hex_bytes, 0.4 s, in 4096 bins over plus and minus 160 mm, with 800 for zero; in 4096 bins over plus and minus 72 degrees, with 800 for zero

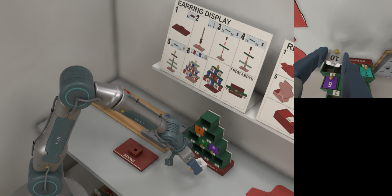R 173 1200 1101, 39 89 23, -51 -1 86, 43. Base. Camera 1277, 0 62 78, 100 0 0

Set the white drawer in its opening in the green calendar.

6FA65C9067607FB6C28D6800800800
